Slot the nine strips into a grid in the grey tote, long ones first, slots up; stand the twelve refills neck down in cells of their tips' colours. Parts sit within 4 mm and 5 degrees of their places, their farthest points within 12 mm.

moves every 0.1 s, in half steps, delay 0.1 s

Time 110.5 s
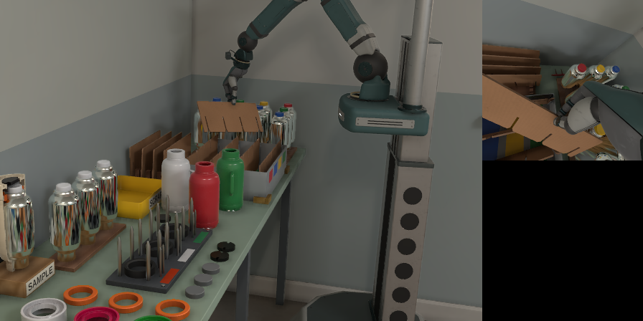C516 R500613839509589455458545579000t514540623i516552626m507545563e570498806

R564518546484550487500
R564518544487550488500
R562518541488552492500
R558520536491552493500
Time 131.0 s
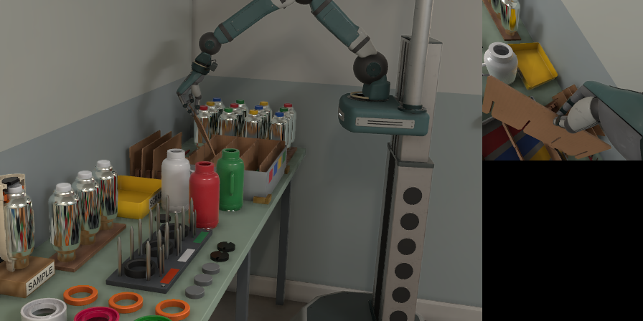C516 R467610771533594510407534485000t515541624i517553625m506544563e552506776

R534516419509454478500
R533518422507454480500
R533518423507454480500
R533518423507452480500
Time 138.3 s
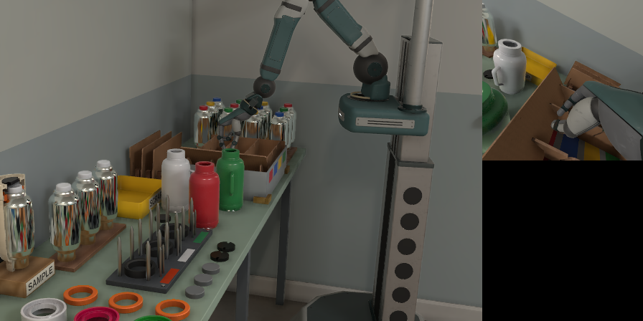C516 R495638764494594467408507538004t515533624i516561625m506543574e554505775

R501548504
R499546496
R496536489498500501500
R496524484
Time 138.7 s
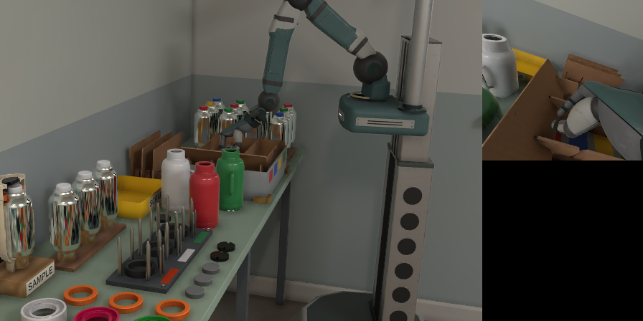C516 R495647763489592463410507544004t515533624i516560625m506543574e546513774

R496516482497498499500
R495514481
R493516481t504497501
R494512485498500501500
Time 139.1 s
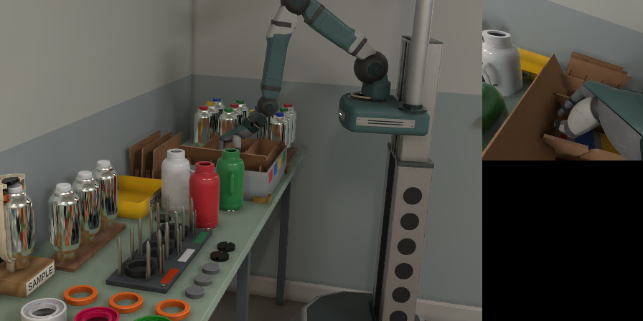C516 R494650760489591461410508543001t511536623i515560625m506543574e545515772

R495510487498500501500t506496502
Rt507495502
R496502495t508495502
R499488503t509494502
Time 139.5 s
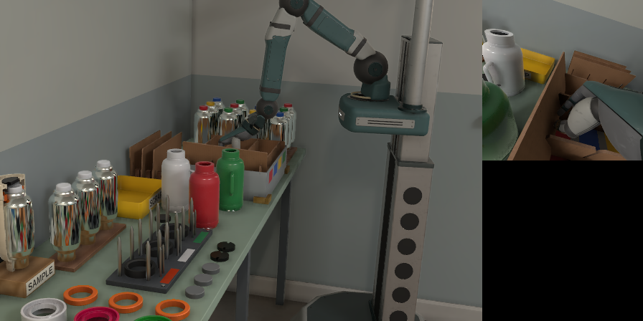C516 R494651759489591460410508543001t511536623i515561625m506543574e544516772

R502470510503498501500
R502444512504496500500t509495502
R502424510509492501500t503498501
R501424502518478502500t497502499
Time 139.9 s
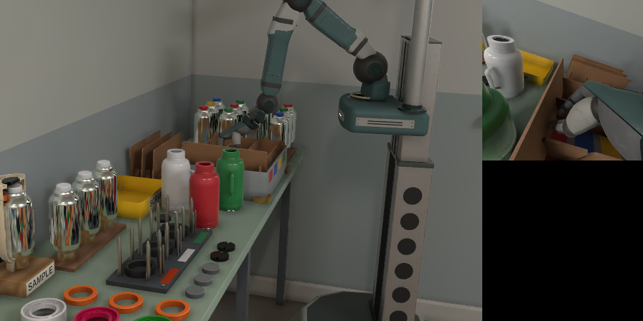C516 R494642760490592463409506541007t520530626i516560625m506543574e552506773

R498434494526466501500t495503499
R495446487529460502500t496503499
R495458481529458504500
R495476474527458503500
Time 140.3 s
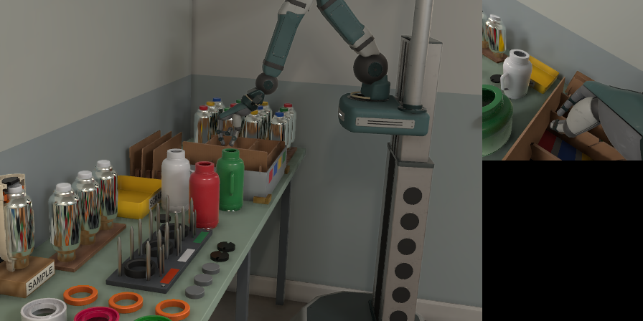C516 R494629760495598479401499517004t516533625i516560625m506543574e562498773

R493490471522464502500
R493496475516472503500
R497498482511482502500
hold
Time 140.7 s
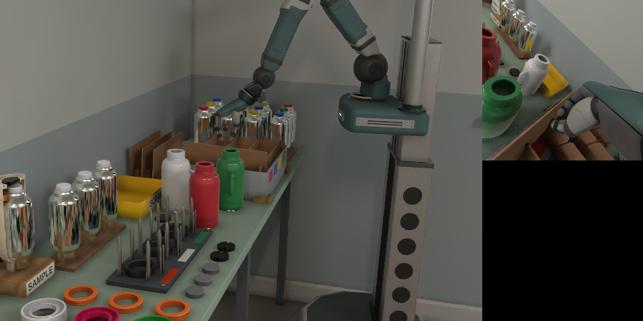C516 R493626755496600494400496492004t515533625i516560625m506543574e563497770

R499498496500498500500
hold
hold
hold
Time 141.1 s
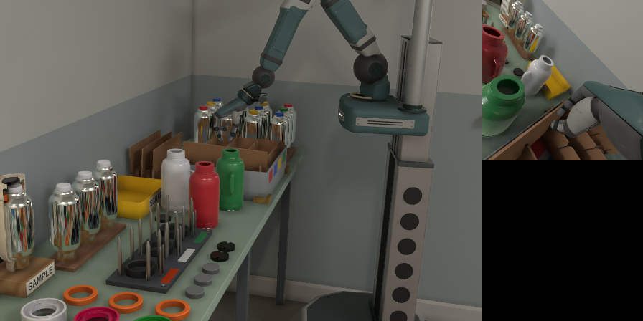C516 R492626754496600495401496490004t515533625i516560625m506543574e563497770

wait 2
R498502490
R497504482497500499500
R496512482497500499500
R497520486498500501500
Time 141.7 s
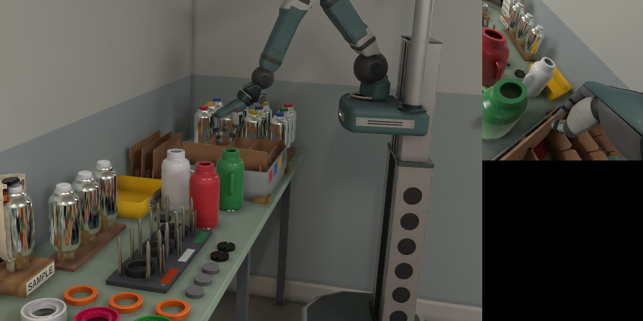C516 R492627751497600494401496490004t515533625i516560625m506543574e562498769

R499520492498500501500
R499516498
R502512506
R505514509502500499500
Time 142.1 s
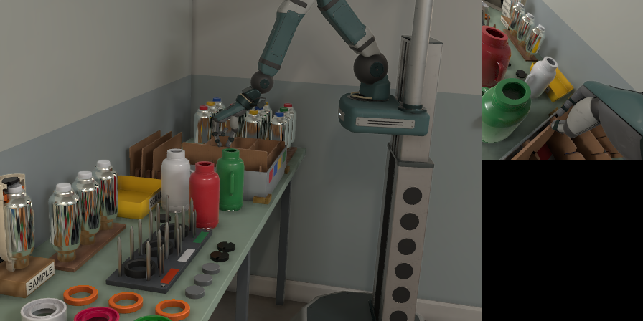C516 R491630751496600493401495490004t515533625i516560625m506543574e560500768

R506516511
R506516511
R505514509i499500500
hold
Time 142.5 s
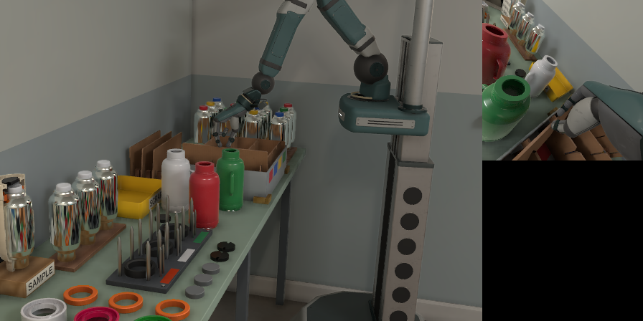C516 R492630752495600494401494490004t515533625i516560625m506543574e560500768

R503512507
hold
Rt502501499
R504516509
R504520511501500497500
R507524512
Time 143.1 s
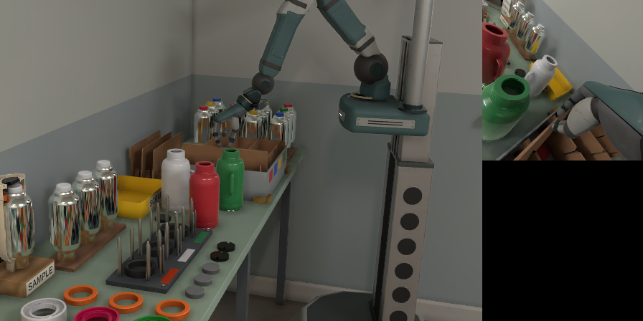C516 R492630752494600494401494489004t515532624i516560625m506543574e559500769

R507528514t501507499i500495499m500500499
R507532514t502513497i501489497m500500497
R498502501500500500500t502519494i502483494
Rm500500497
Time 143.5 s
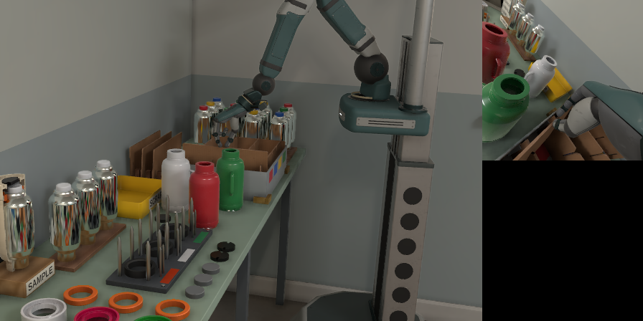C516 R492631752493600494401493489000t514542622i517552623m506543572e559500769

Rm500500497
Rm500500497
Rm500500497
Rm500500497
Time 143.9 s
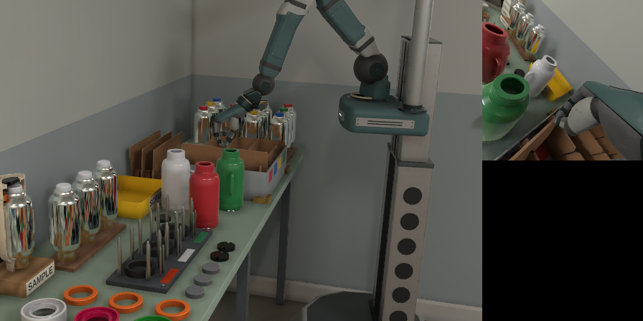C516 R491631752493600494401493489000t514542622i517551623m506544568e559501769

R500498500t501491503i499509503m500500506
R500490500
R500482500499500498500t501492502
R503490497500500496500
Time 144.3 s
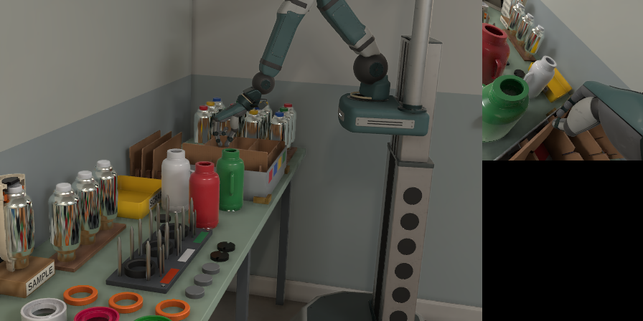C516 R491629752494600494401493489002t515534625i516560626m507543574e561499769

R505506496500502494500t500499500
R503516497
R500516500499500498500
R501512504
